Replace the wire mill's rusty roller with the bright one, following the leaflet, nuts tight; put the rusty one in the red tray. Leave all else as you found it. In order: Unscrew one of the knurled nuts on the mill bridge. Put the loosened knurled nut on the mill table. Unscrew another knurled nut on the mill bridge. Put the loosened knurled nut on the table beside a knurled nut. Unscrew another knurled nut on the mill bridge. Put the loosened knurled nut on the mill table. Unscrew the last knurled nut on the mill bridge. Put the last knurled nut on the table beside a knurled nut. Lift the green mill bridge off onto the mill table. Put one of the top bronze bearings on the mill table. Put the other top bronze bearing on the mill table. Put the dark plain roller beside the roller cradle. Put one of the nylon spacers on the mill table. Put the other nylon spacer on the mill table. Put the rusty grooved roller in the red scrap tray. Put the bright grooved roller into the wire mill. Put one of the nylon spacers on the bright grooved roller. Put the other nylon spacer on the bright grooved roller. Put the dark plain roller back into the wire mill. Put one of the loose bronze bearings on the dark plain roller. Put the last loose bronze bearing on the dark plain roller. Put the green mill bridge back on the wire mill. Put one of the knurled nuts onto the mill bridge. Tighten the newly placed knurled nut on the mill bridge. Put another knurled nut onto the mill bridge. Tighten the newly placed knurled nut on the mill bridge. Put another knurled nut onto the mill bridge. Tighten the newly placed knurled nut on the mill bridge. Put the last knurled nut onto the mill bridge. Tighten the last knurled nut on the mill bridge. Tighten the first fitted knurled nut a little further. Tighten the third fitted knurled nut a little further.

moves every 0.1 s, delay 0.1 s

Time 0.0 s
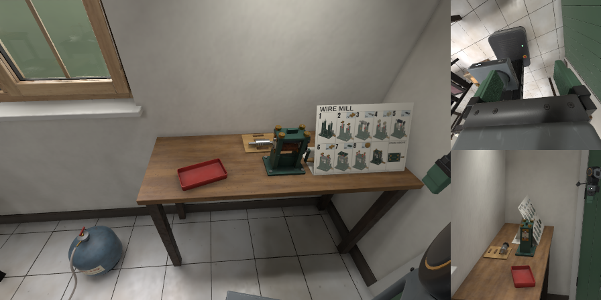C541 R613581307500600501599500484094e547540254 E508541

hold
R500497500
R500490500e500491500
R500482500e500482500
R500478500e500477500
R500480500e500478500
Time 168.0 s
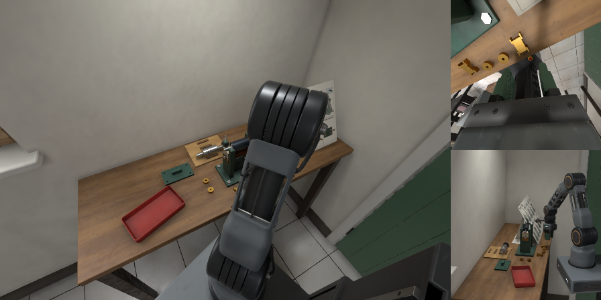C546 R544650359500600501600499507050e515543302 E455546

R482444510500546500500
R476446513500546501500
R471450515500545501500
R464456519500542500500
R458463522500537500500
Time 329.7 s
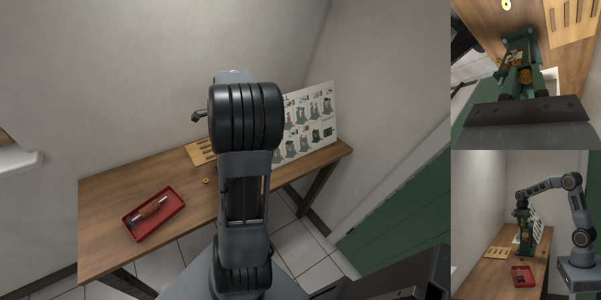C546 R494622380500600500480500598023e499541301 E455546

R499500500500557500500
R499500500500557500500
R499500500500557500500
R499500500500557499500
R499500500500557499500
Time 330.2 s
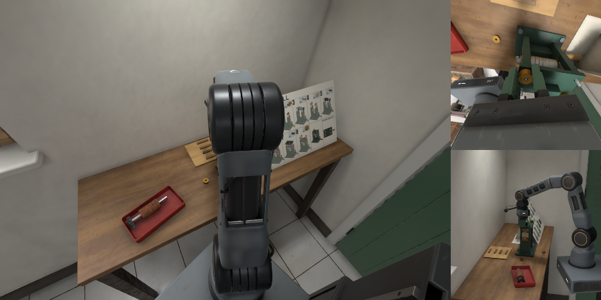C546 R494622379500600500575500567023e499541301 E455546

R499500500501557499500
R499500501501557500500
R499500501501557500500
R499500500501557499500
R500500500501557499500
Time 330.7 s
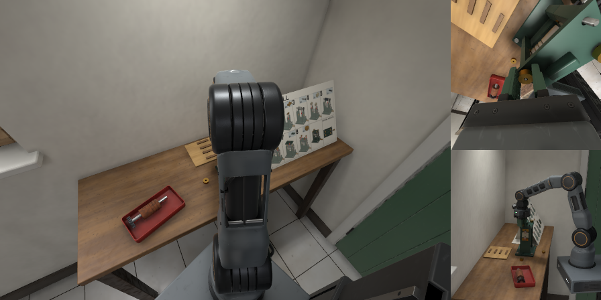C546 R494622380500600500595500469023e499541301 E455546

R500500500500557499500
R500500500500557500500
R500500500500557500500
R500500500500557499500
R500500500500556499500
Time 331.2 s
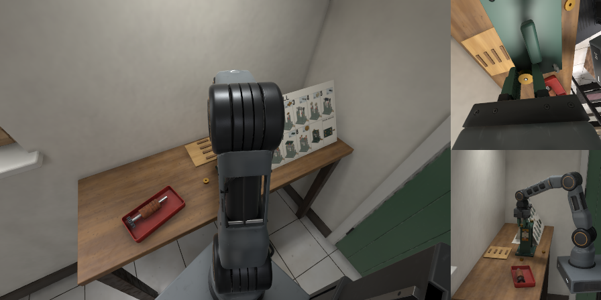C546 R494622379500600500521500402023e500541301 E455546

R500499500500556499500
R500499500500557500500
R500499500501557500500
R500499500501557499500
R500499500500554499510
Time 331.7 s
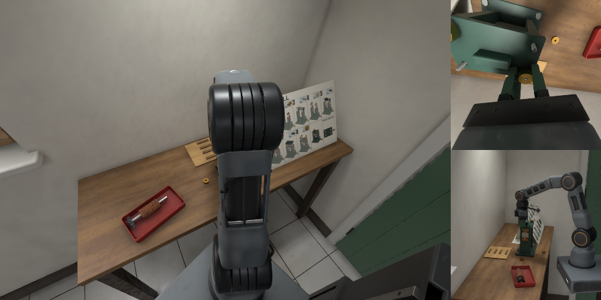C546 R494622379500600500427500432023e500541301 E455546

R500499500500539500500
R500499500501523500500
R500499500501510500500
R499500500500503500500
hold
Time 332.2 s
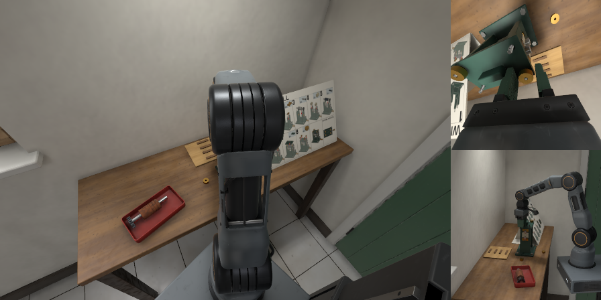C546 R494622380500600500403500477033e500541300 E455546

hold
hold
hold
R500500500500477500500
R500500500500454500500
R500500500500444500500
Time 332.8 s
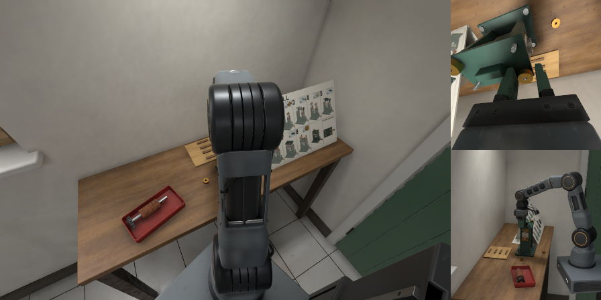C546 R494622380500600500410500456033e499541301 E455546

R500500500500443500500
R500500500499443500500
R500500500499444500500
R500500500500444500500
R501500500500443501500
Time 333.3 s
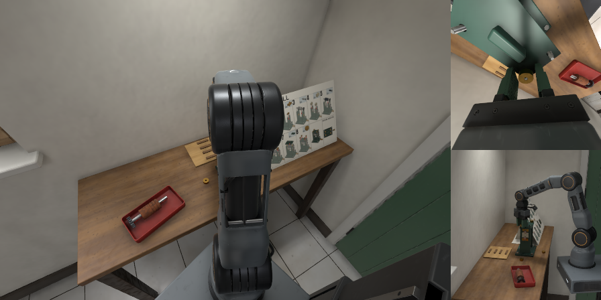C546 R494622380500600500492500400033e499541301 E455546

R501500500499443500500
R500500500499444500500
R499500500500444500500
R500499500500443501500
R500500500499443501500
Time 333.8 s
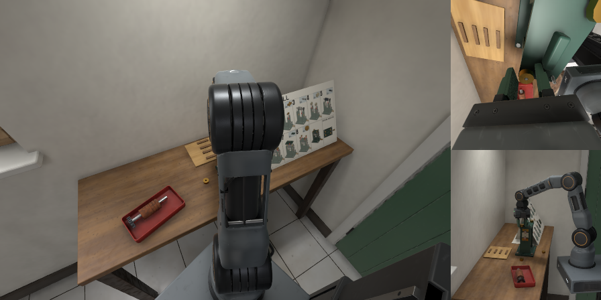C546 R494622380500600500582500443033e499541301 E455546

R500500500499444500500
R500500500500444500500
R500500500500443500500
R500500500500443500500
R500500500500444500500
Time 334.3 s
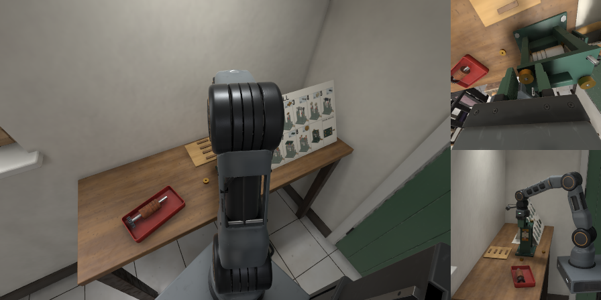C546 R494622380500600500590500543033e499541301 E455546

R500500500500444500500
R500500500499443500500
R500500500499443500500
R500500500500444501500
R500500500500444501500
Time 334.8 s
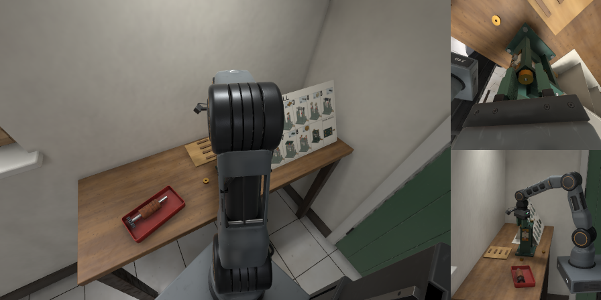C546 R494622380500600500509500600033e499541301 E455546

R500500500500443500500
R500500500500443500500
R500499500500444500500
R500500500500444500500
R500500500499446500466
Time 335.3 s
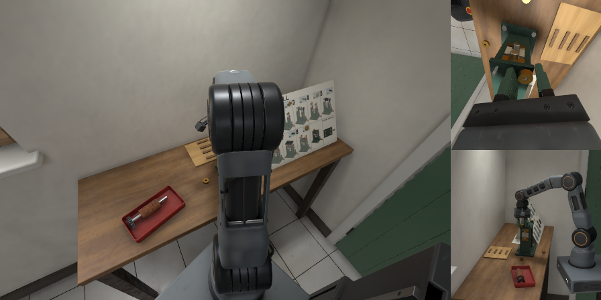C546 R494622380500600500419500558033e499541300 E455546

R500500500499461500500
R500500500500477500500
R500500500500490500500
hold
hold
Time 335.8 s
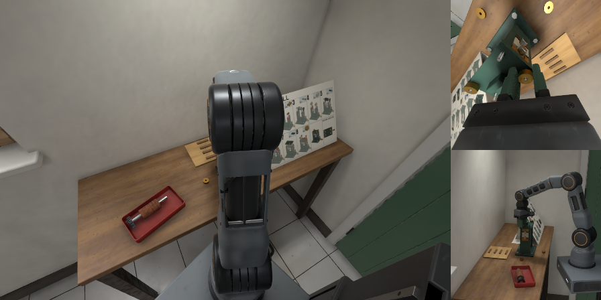C546 R494622380500600500401500511024e499541301 E455546

hold
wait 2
R499500500501522500500
R499500500501544500500
R499500500501554500500
R499500500500555500500
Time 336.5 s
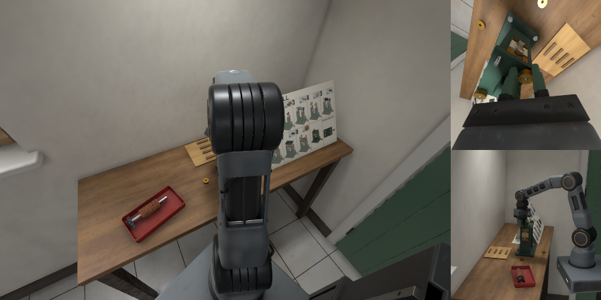C546 R494622379500600500408500540023e499541300 E455546

R499500500500555500500
R499500500500554500500
R499500500500554500500
R499500500500555500500
R499500500501555499500
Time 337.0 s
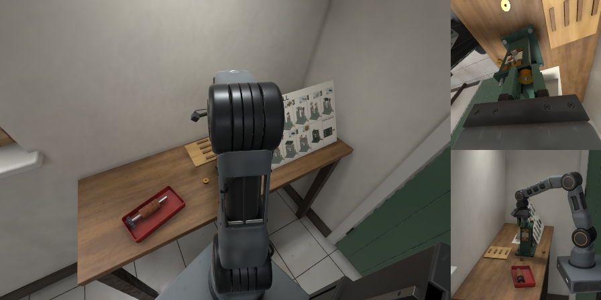C546 R494622379500600500483500598023e499541301 E455546

R500500500501555499500
R500500500500555500500
R500500500500555500500
R500500500500555500500
R500500500501554500500
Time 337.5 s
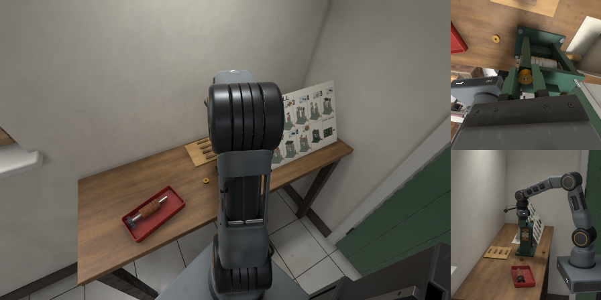C546 R494622380500600500573500568023e499541301 E455546

R500500500501554499500
R500500500500554499500
R500500500500554500500
R500500500500555500500
R499500500500555499500
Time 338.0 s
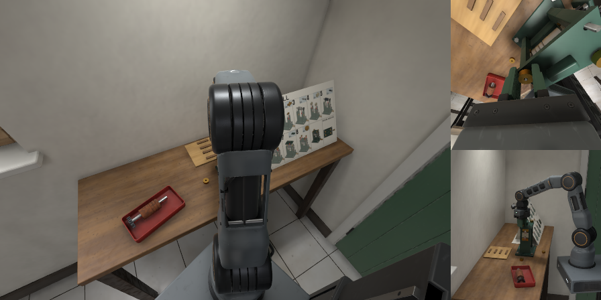C546 R494622380500600500597500476023e500541301 E455546

R499500500500554499500
R499500500501554499500
R500500500501554500500
R500500500500554500500
R500500500500555500500
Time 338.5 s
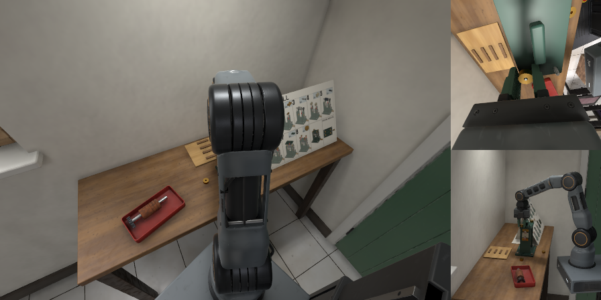C546 R494622380500600500534500406023e500541301 E455546

R500500500500555500500
R500500500500555500500
R500500500500555499500
R500500500500556499500
R500500500501555500500
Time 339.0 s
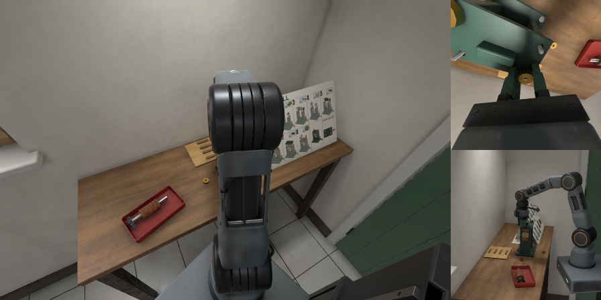C546 R494622380500600500440500420025e499541301 E455546

R500500500501551500500
R500500500500533500500
hold
R500500500500503500500
hold
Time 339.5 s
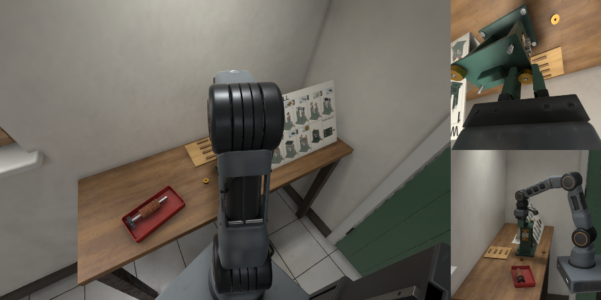C546 R494622380500600500403500476023e500541301 E455546

hold
hold
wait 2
R500500500500500500511
hold
hold
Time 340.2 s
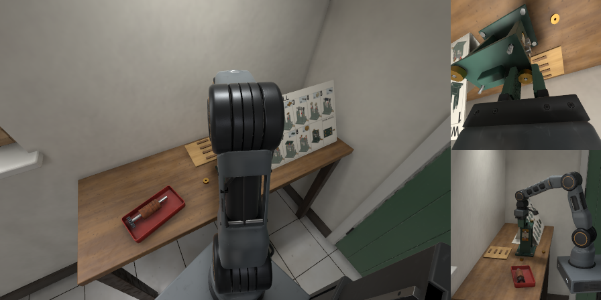C546 R494622380500600500403500476023e500541301 E455546

hold
hold
hold
R500493500
R500482500
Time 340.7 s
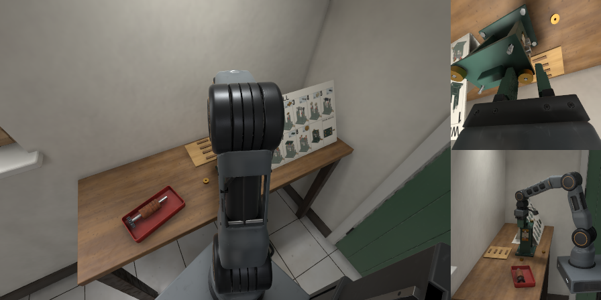C546 R494622380500600500403500476034e500541301 E455546

R499473499500490500500
R497470498500473500500
R492475494500460500500
R486484488499454500500
R481497485499453500500
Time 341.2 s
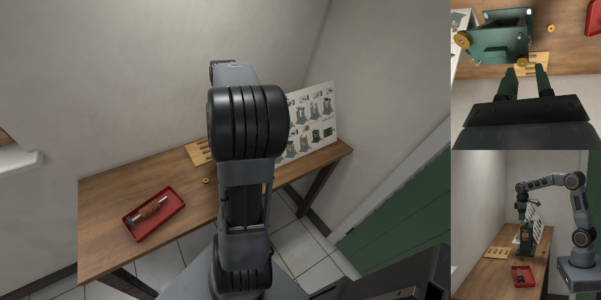C546 R492609378500600500421500438034e499540296 E455546

R481511485500453500500
R482520486500453500500
R484525487499453500500
R486526489499454500500
R488527490499454501500
